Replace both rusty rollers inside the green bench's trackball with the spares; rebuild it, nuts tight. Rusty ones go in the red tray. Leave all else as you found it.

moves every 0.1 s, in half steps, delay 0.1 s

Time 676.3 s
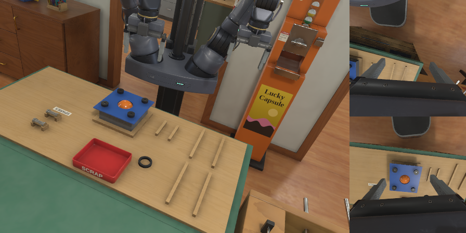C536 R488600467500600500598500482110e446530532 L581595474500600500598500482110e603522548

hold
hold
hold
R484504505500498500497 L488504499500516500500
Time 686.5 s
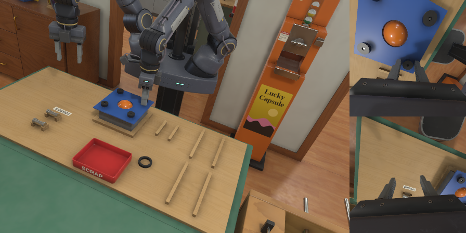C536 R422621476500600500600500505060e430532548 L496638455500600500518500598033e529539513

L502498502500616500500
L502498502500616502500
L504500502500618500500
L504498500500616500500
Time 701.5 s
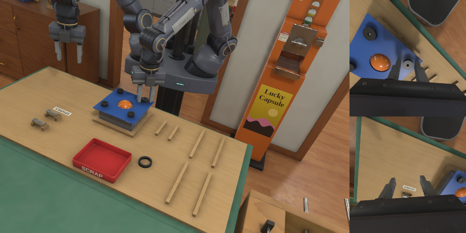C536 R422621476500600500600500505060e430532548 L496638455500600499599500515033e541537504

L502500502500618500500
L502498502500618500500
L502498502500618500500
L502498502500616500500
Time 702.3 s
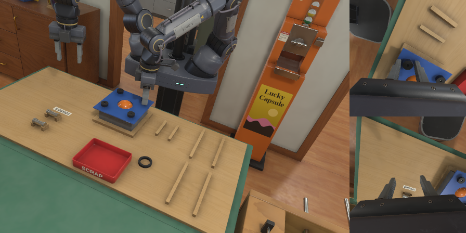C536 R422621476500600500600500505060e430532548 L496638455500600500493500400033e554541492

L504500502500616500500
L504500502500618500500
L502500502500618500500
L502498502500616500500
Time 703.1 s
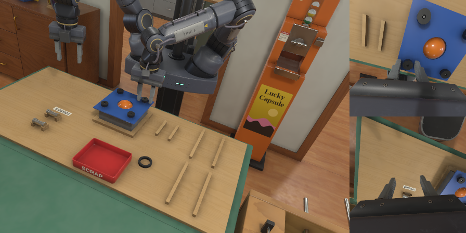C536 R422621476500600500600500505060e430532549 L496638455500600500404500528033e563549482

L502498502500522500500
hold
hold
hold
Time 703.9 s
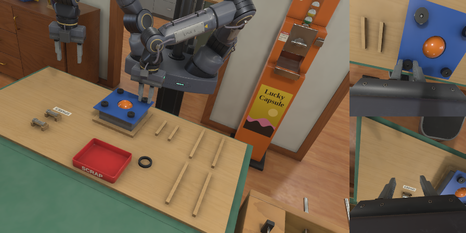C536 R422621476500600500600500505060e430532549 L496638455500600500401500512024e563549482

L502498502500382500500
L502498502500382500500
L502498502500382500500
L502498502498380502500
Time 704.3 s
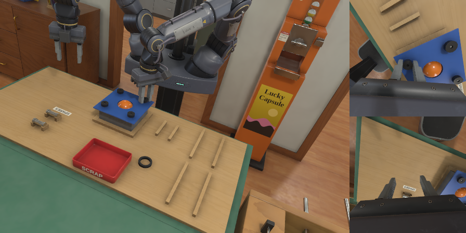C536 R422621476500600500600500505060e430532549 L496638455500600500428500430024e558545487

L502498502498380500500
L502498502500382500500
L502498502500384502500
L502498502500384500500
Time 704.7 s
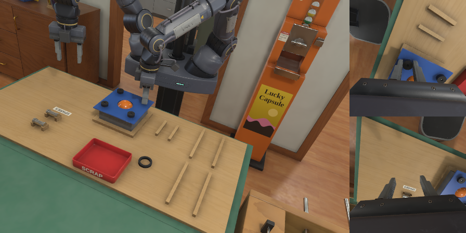C536 R422621476500600500600500505060e430532548 L496638455500600500510500401024e553541493

L502498502500380500500
L502498502500380500500
L502498502500384500500
L502498502500384500500
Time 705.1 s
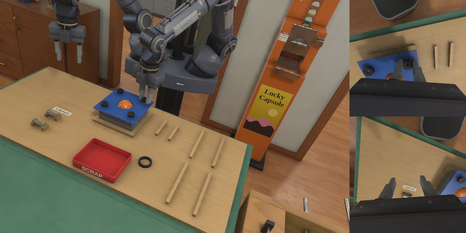C536 R422621476500600500600500505060e430532548 L496638455500600500585500447024e547538498

L502498502500384500500
L502498502500382500500
L502498502500384500500
L502498500500384500500
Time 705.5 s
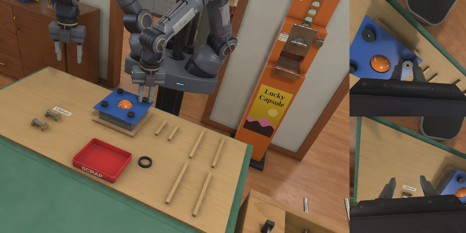C536 R422621476500600500600500505060e430532548 L496638455500600500595500532024e541537504

L502498500500380500500
L502498500500384500500
L502498502500382500500
L502498502500380500500
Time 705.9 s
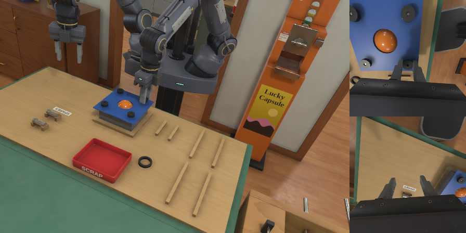C536 R422621476500600500600500505060e430532548 L496638455500600500534500594024e534538510

L502498502500382500500
L504500500500384498500e456516530
L504500502500382500500
L502498502500390500500
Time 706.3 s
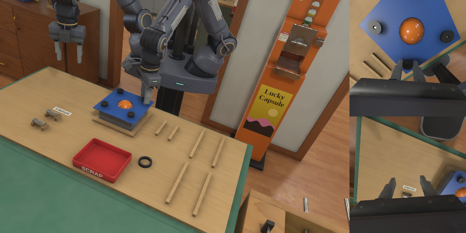C536 R422621476500600500600500505060e430532548 L496638455500600500448500585024e526540516

R504498502 L502492500500432500500
L502488502500476500500e485506513
hold
L504496502
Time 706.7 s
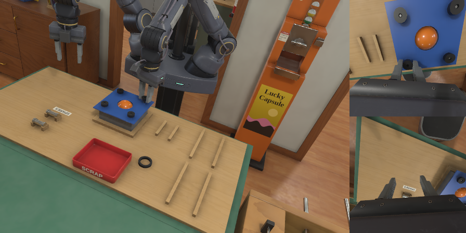C536 R423621476500600500600500505060e430532548 L496636455499600500418500557024e521542520

hold
hold
R514500499500518500500 L502492502
R528504495500540500496 L502482502
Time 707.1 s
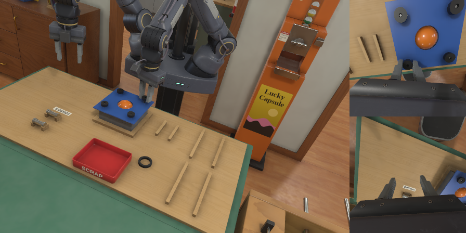C536 R423621476500600500600500503060e430532548 L496636455500600500418500557024e520542521

R544508492500566500500 L504476498500508500500
R559512489500588500493 L506474490500522500500
R567514487500598500500 L513476477500550500500
R567514485498602500500 L520478465500578500500
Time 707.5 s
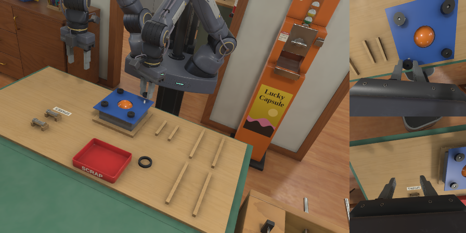C536 R433623474500600500587500451053e433531545 L496631453500600500426500567024e522540521

R569514487500604500500 L522484457500594500500
R567512487500602500494 L522490455500598500500
R567514487500602500500e519502471 L524494455498600502500
R567514485498602498500 L524494455498600502500
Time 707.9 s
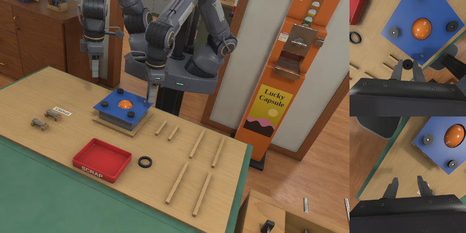C536 R448627470500600500527500404047e438530539 L501628443500600500488500599024e530539511

R567512487498602498500 L522496457500600500500
R567512487500602500495 L522498457500598500500
R565514487500600500500 L524502455500598500500
R565514487500598500500 L524504453498602500500
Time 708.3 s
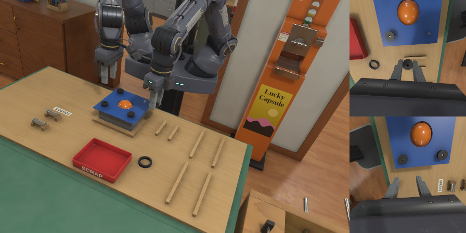C536 R462630467500600500453500412042e445530533 L505628433500600500559500581024e538541501

R551510491500578500500 L522512455498602500500
R532506496498550500500 L522520457500598500500
R516502499498526500500 L520536461500594500500
L518554465500584500500
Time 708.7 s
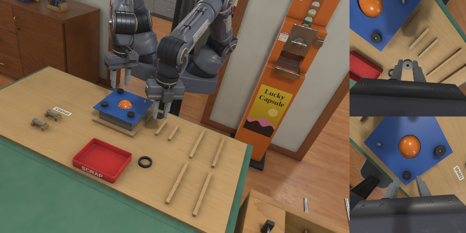C536 R471632465500600500416500446042e452530528 L510632423500600500598500518024e544547490

L513572477500558500500
L507582488498530500500
L502570496498512500500
L502554500500504500500
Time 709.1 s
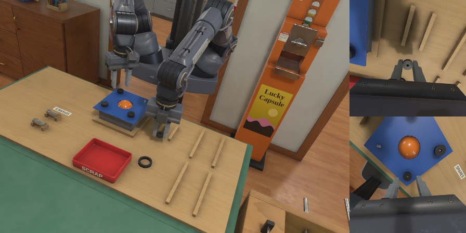C536 R471632465500600500415500447042e453530528 L512648418500600500598500481024e546555482

L502528502
L500514502500500502516
hold
L502500502
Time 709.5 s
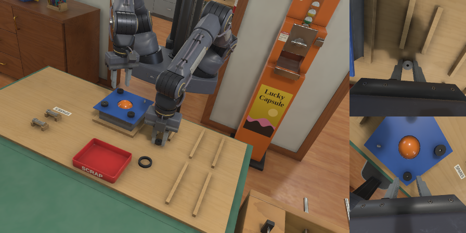C536 R471632465500600500415500447042e453530528 L512654418499600500598501480024e545559480

hold
hold
hold
L502494502
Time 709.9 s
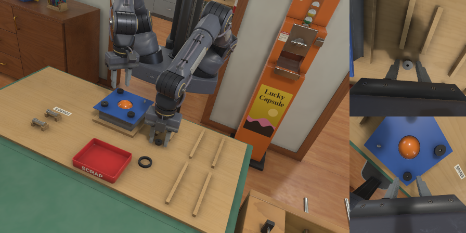C536 R471632465500600500415500447042e453530528 L513654418499600500598501480040e545559480

L502474502
L502454502
L500446502
L500448502
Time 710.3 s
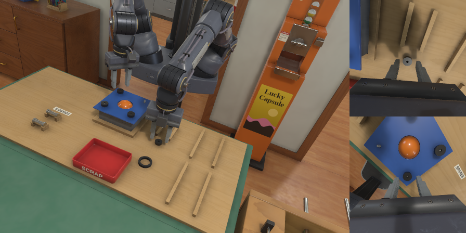C536 R471632465500600500415500447042e453530528 L513648418499600500598501480040e546557481

L500468502
L502490502
hold
hold
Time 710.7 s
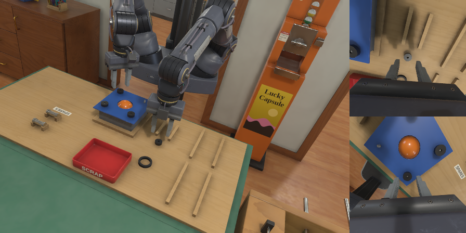C536 R471632465500600500415500447042e453530528 L513642418499600500598501480040e547554483

hold
hold
R502510502
R504522502500502500500
R502526502
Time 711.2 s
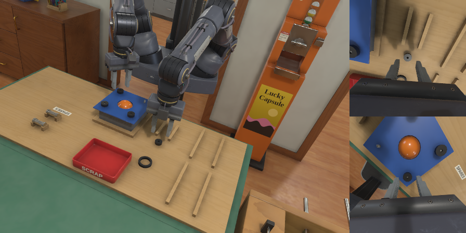C536 R471634465500600500415500447042e453530527 L513643418499600500598501480040e547554483

R502524502
R502518502
R500510500500500500500e509502488
R500504502e508500492
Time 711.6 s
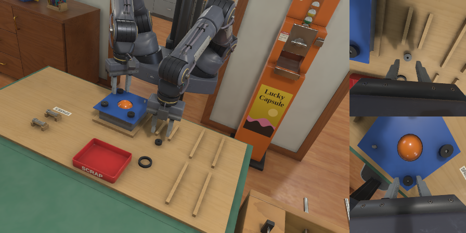C536 R472639465500600500415500448042e453531524 L513643418499600500598501480040e547554483

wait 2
R500498502500500500460
R500498502500500500460
R502498500500500500460
hold
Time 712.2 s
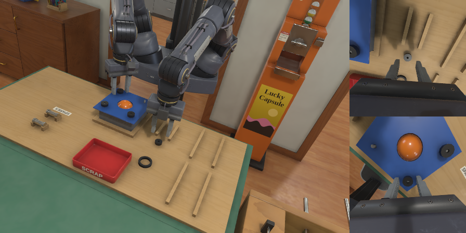C536 R472639465500600500415500448042e454531524 L513643418499600500598501480040e547554483

hold
R500498502500500500470
hold
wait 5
R500498502500454500500
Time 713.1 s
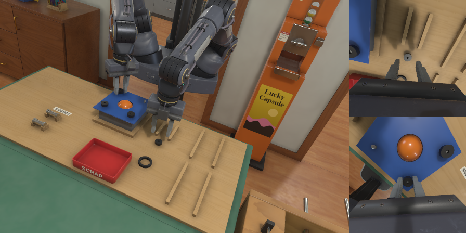C536 R472639465500600500415500448025e454531524 L513643418499600500598501480040e547554483

R500500502500406500500
R500500502500388500500
R500500502500388500500
R500500502500388500500
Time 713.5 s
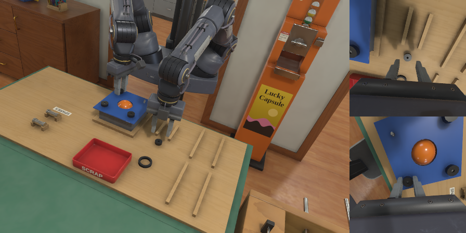C536 R472639465500600500455500411025e451532523 L513643418499600500598501480040e547554483

R500500502500390500500e468516496
R500500502500390500500
R500500500500390500500
R500500500500392500500
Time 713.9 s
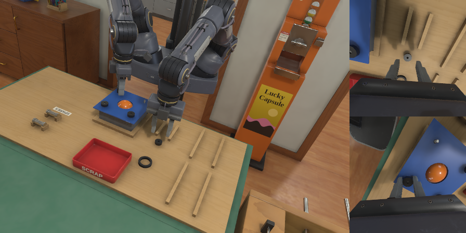C536 R472639465500600500537500407025e444535523 L513643418499600500598501480040e547554483

R500500500500390500500
R500500500500390500500e470520495
R502500500500390500500
R502500500500388500500
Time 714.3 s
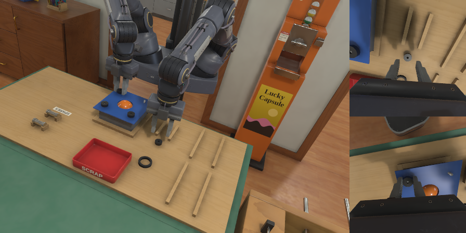C536 R472639465500600500594500465024e439538523 L513643418499600500598501480040e547554483

R502500500500390500500
R502500500500390500500e472524493
R502500500500390500500
R502500500500388500500
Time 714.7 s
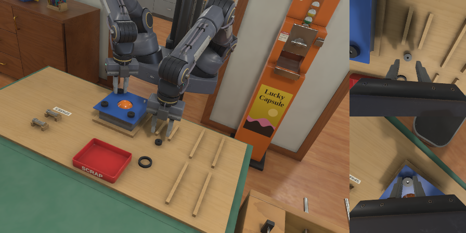C536 R471639465500600500589500546024e433542522 L513643418499600500598501480040e547554483

R504500500500390500500
R504500500500390500500e474528493
R504500502500388500500
R504500502500388500500
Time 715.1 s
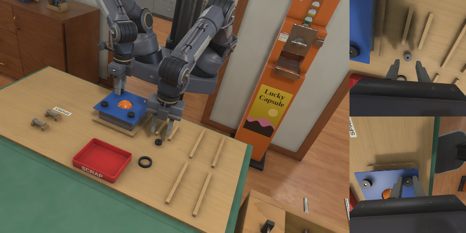C536 R471639465500600500525500597024e428547521 L512643418499600500598501480040e547554483

R504500502500390500500
R504500502500390500500e476532491
R504500502500388500500
R504500502500388500500
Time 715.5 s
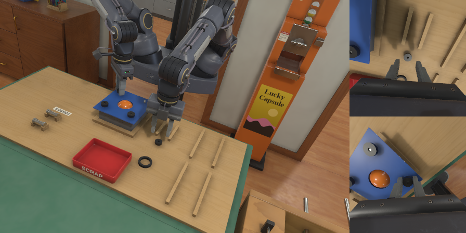C536 R471639465500600500445500583024e424552520 L513643418499600500598501480040e547554483

R502500504500390500500
R502500504500390500500e478534491
R502500504500390500500
R502500502502390500500
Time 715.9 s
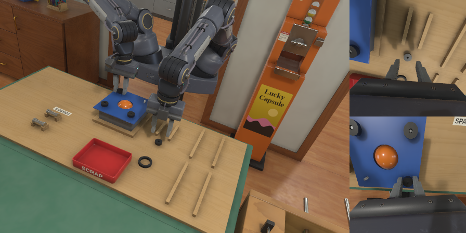C536 R472639465500600500401500514024e419558519 L513643418499600500598501480040e547554483

R502500502502398500510
R500500502500436500509e490522496
R500500502500478500500
hold
